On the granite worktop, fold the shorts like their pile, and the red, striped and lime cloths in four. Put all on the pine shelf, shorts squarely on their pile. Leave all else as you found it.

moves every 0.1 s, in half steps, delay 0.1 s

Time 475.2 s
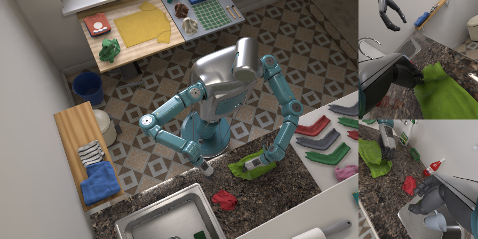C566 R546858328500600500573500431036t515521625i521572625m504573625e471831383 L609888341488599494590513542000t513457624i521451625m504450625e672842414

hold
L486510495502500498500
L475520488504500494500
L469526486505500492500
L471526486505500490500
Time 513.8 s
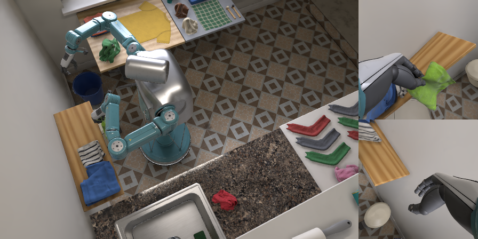C566 R345858485500600500431500428036t515521625i521572625m504573625e401831560 L394877410497600499591503542000t515463625i522449626m504450626e434827349

L477542488495500512500e500516500
L467534484495500508500
L459528481497500508500
L457526481498500506500
L457520479
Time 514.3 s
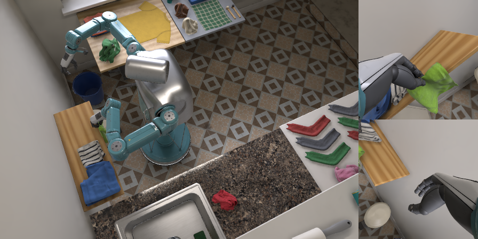C566 R345858485500600500431500428036t515521625i521572625m504573625e401831560 L387886407489599495590512541000t515463625i522449626m504450626e434831349

L455514477500500500500
L453512477502500498500e502500496
L451510477e500498500
L451510479502500498500
L453510479502500496500
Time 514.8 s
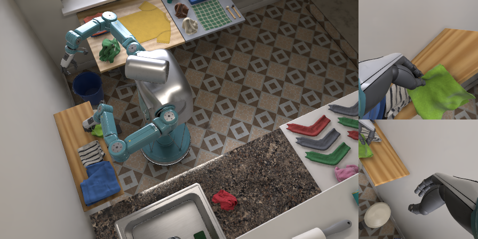C566 R345858485500600500431500428036t515521625i521572625m504573625e401831560 L376890401489599495590512542000t515463625i522449626m504450626e435832348

L453512477502500496500
L451510477502500496500
L451510479502500496500
L451510479502500494500e493500512
L453512477502500494500e493500512
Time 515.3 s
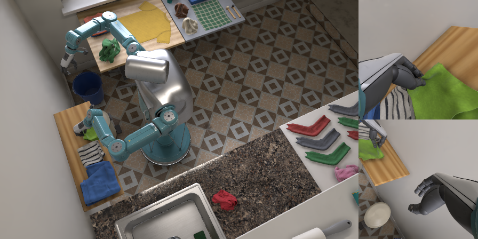C566 R345858485500600500431500428036t515521625i521572625m504573625e401831560 L362893395494600497590507542000t515463625i522449626m504450626e433834351

L455510479502500496500e491502515
L471506486
hold
hold
hold
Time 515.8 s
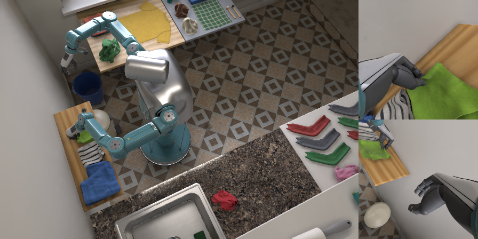C566 R345858485500600500431500428036t515521625i521572625m504573625e401831560 L355895391497600498591504542000t515463625i522449626m504450626e432834353

L506502502500502502500
L512502505498504504500
L516502505498504506500
L516502505498502506500
L516504505498502506500
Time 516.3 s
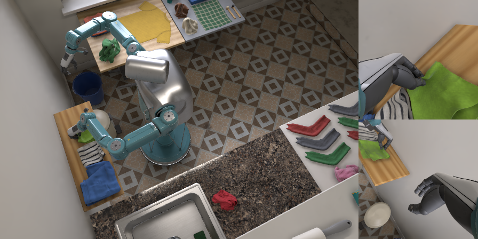C566 R345858485500600499431500428036t515521625i521572625m504573625e401831560 L357895392493600497591507540000t515463625i522449626m504450626e433835351

L516502505498504506500
L510502503
hold
hold
hold
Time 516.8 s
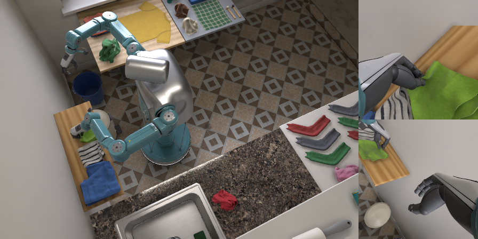C566 R345858485500600500431500428036t515521625i521572625m504573625e401831560 L359895393490599496592510538000t515463625i522449626m504450626e434835349

L488502493500500498500
L477504486502498494500
L471504484502498494500
L471504484502498494500
L471504486502498494500
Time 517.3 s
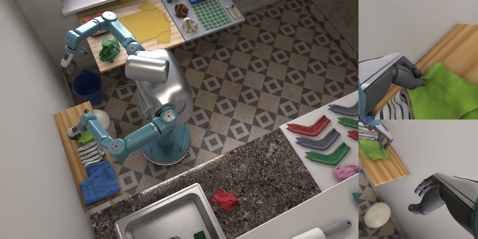C566 R345858485500600500431500428036t515521625i521572625m504573625e401831560 L354896390494600498592506539000t515463625i522449626m504450626e433835351

L473506486502498494500
L483506491
L492504495
hold
hold
L498508498t507451470i495533480m502519489
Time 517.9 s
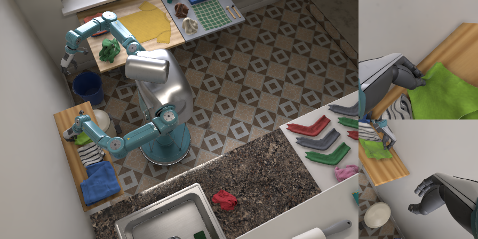C566 R345858485500600500431500428036t515521625i521572625m504573625e401831560 L351896388497600499591503540000t515464625i522449626m504450626e432836353

L496508498t505464482i497521489m501509494
L494504496t501493496i499496499m500491499
L492500495t500515500i499479501m500482500
L490492497t500519499i499476499m499478499e496490506
L492484499t500520500i500480499
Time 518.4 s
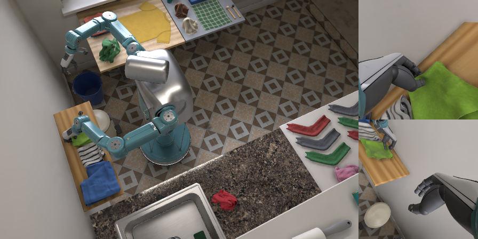C566 R345858485500600500431500428036t515521625i521572625m504573625e401831560 L349896387497600499591503540016t515468624i521438626m504437626e432836354

L496484500t500508500i500492499m500493500
L498488498i500499500
L498490498
L498490500t500499500
L500492500
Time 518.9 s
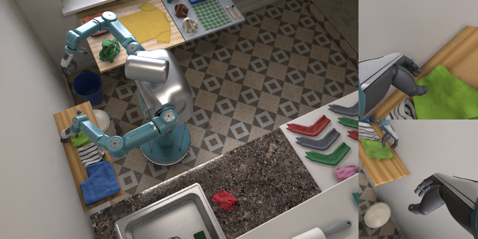C566 R345858485500600500431500428036t515521625i521572625m504573625e401831560 L348892387497600499591503540041t515481624i521426625m504426625e431833354

L500496500
hold
hold
L502476500
L506450500
L512438499498506502500
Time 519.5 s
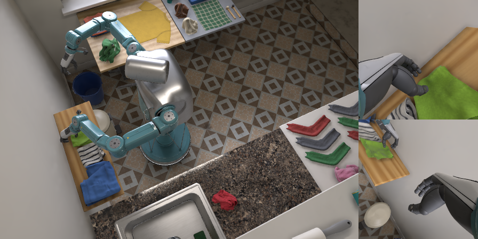C566 R345858485500600500431500428036t515521625i521572625m504573625e401831560 L349889387497600499591504540040t515481624i521426625m504426625e432831353

L520444497498510506500e518466471
L530450494497516508500e529468458
L543456491497520510500e538474448
L549462491497520510500
L549468491497518510500
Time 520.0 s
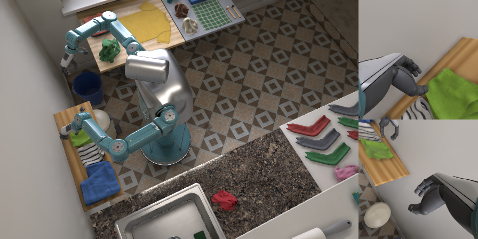C566 R345858485500600499431500428036t515521625i521572625m504573625e401831560 L355876386491600497595509530040t515481624i521426625m504426625e437825345

L532480494498512506500
hold
hold
hold
hold
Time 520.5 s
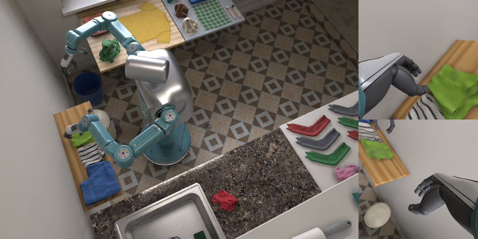C566 R345858485500600499431500428036t515521625i521572625m504573625e401831560 L361872385486599496597514522040t515481624i521426625m504426625e443823338

R512504471496494504500 L504508502500504504500
R524510441492490505500 L507514509499510508500
R531516426489488507500 L511518511499512510500
R529516426489488509500 L509516511499512510500
R529518426489486509500 L509514509499512510500
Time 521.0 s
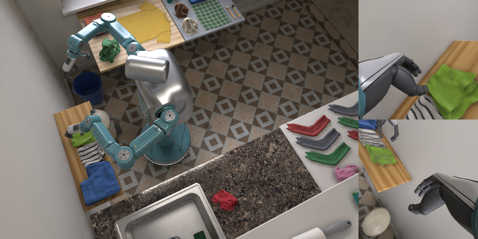C566 R349860474496600494436493423036t515521625i521572625m504573625e397834557 L363875386480598497597520515040t515481624i521426625m504426625e445826336

R529518428487486507500 L509516509499514510500
R529520428487486507500 L507516509499514510500
R527522428487486509500 L507516509499514512500
R527524428489486509500 L505516510499514512500
R527524430489486507500 L505516508499512510500
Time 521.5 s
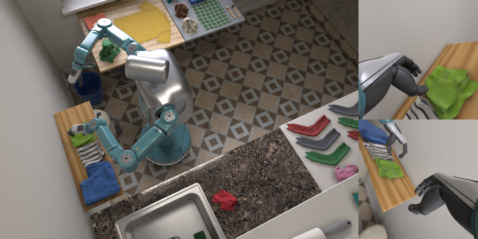C566 R356865454490598483447480417036t515521625i521572625m504573625e392841550 L364878389471596499596529503040t515481624i521426625m504426625e449831333

R529524430489488507500 L503516508499512508500
R527526430490490505500 L504514506501510508500e509510493
R525526429490490505500e477532454 L502514506502508506500
R525528429492490503500 L502512506502506504500
R525530429492492503500 L501512508500506504500
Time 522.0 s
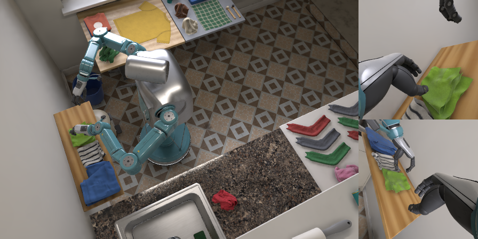C566 R363871438487596474456471415036t515521625i521572625m504573625e387848541 L365882390465594502593535496040t515481624i521426625m504426625e450833332

R525534429492492503500 L502512506500508504500
R523534431492492503500 L500512506500508504500
R521534431492490503500 L500514506502508504500
R518540435490488505500 L502516506502508506500
R518544439488488505500 L502518504502510506500
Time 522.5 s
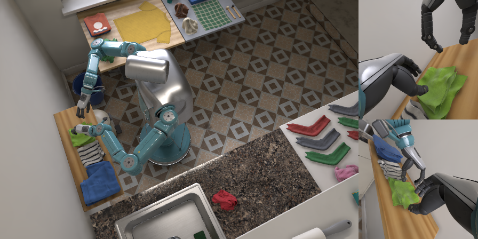C566 R369880417487593466465463414036t515521625i521572625m504573625e383861525 L365885393461592505591539489040t515481624i521426625m504426625e452837331

R511556449490492503500 L500526502
R505560458 L500530500500502502500
R500542476 L500522500
L500508500
hold
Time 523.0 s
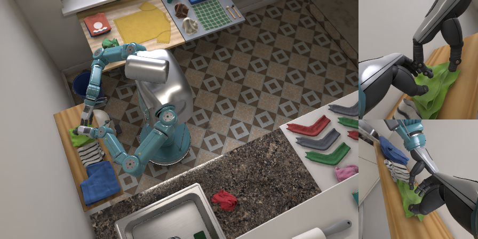C566 R371892406486591460470458414036t515521625i521572625m504573625e386869519 L365891393459591507590542486040t515481624i521426625m504426625e453842331

hold
hold
R500502500 L500502500
R500506500 L500510500
R502512498 L500518500
L500518500
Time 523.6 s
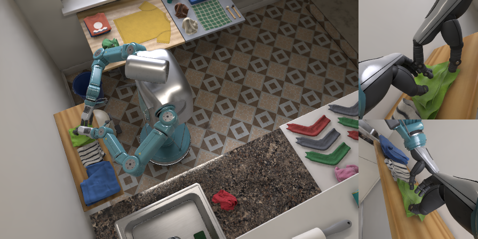C566 R371893407486591460470458414036t515521625i521572625m504573625e386870519 L365892393459591507590542486040t515481624i521426625m504426625e453843331

L500514500
L500510500
L500508500
R498502500
hold
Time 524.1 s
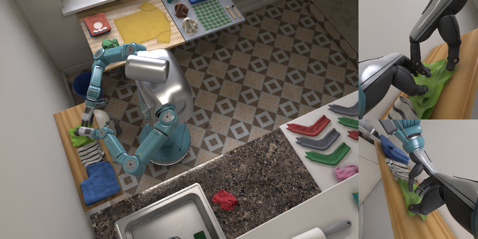C566 R371894406486591460470458415036t515521625i521572625m504573625e386870519 L365894393459591507590542486039t515479624i521426625m504426625e453845332

Lt500502501
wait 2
L500506498t500503500
R500502500 L502506494
L505506492
R500502500 L507504490t500504501
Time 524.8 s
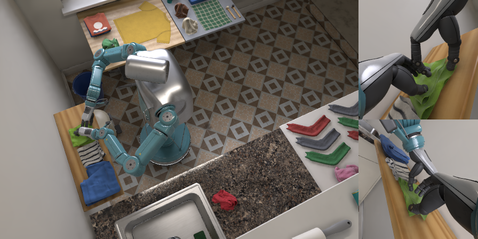C566 R371894406486591460470458415036t515521625i521572625m504573625e386870519 L365895393459591507590542486037t516478624i521426625m504426625e454845331

L507504490t499505501
L507504490t499506501
Rt500500499 L507506490
L507506490t498506500
R498502500 L507506490t498507500
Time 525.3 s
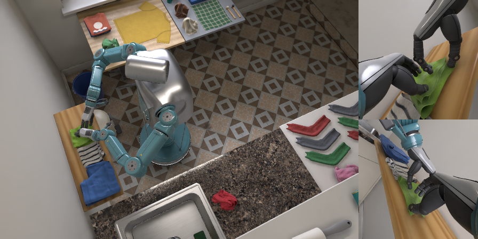C566 R371894407486591460470458414035t515522624i521572625m504573625e386870519 L367894391459591507590542486038t517479624i521426625m504426625e456845330

L507506490t497507500
R500502500 L507506490
Rt500499501 Lt497507501
L502508496
hold
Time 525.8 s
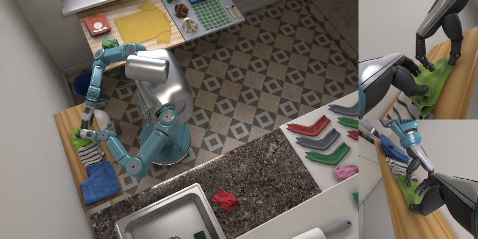C566 R371895407486591460470458415035t515523624i521572625m504573625e387870519 L368894389459591507590542486039t516480624i521426625m504426625e457845329

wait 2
R500504498 Lt497508500
R500506500t500498500 L500510496
R500506500
Rt500497500 L505510492
R498506498 L507510488t497508501
Rt500496501 L507510486
L507510486t496509501
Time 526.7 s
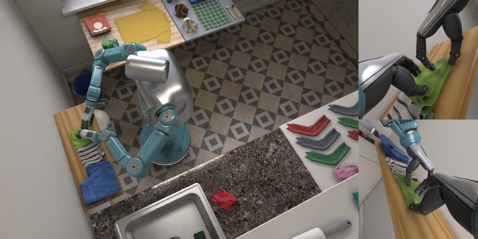C566 R371895407486591460470458415034t515523624i521572625m504573625e387870519 L369894389459591507590542486039t516479624i521426625m504426625e458845328

Rt500495501 L507510486
L507510486
Rt499494501
L503510492t496510500
hold
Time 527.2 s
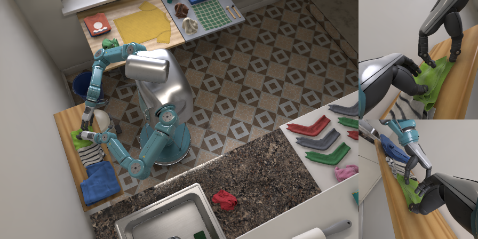C566 R371895406486591460470458415034t515523624i521572625m504573625e387870519 L370894387459591507590542486039t516479624i521426625m504426625e460845327

Rt499494501
Rt499493500 Lt496510501
Lt496510501
Lt496511501
R498506502t499493501 L500510498
R498506506 L500510502
R495504510t499492501 L498510504
R493504512 L498510506t497510500
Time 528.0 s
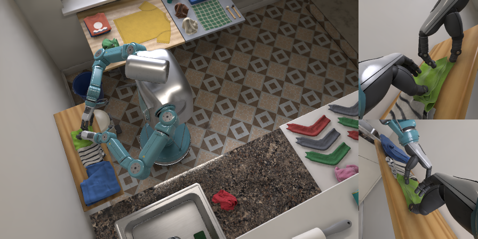C566 R371895407486591460470458415035t516523624i521572625m504573625e387870519 L369894387459591507590542486040t513481625i521426625m504426625e459844327

R493504512 L496510506
R493506510 L495512508
R493504510 L495512508t501507500
R493506508t498494501 L495512508t503506500
R494506506 Lt504505500
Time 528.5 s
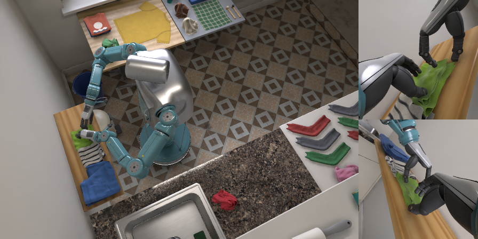C566 R370895409486591460470458415037t516520624i521572625m504573625e387869521 L369894389459591507590542486044t510485624i521426625m504426625e458845328

R496506504 L498512504t506503501
Rt497495500 Lt507502501
Lt507501501
Lt506501501
Rt497496500 Lt506501501
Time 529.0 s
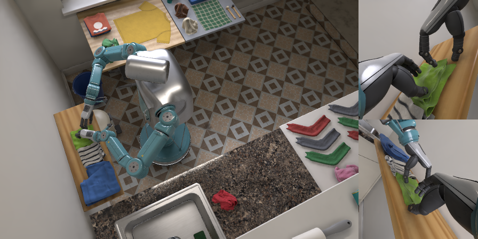C566 R370895410487591460470458415037t516520625i521572625m504573625e387869522 L368894389459591507590541486042t514483624i521426625m504426625e457845329

hold
R498504502t497496500 Lt504502501
R498496502 L500500502
R498484500t497496500 L500490502
R500476498t498498500 L500480502t501503500
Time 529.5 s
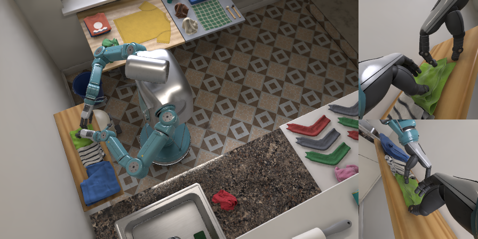C566 R369894410486591460470458414040t513517624i521572625m504573625e386868522 L368893389459591507590541486042t518482625i521426625m504426625e457844329

R502472498t501503500 L502476500t499500499
R500482500t502504500 L502482498t497498499
hold
Lt498498500
R500500500t501501500
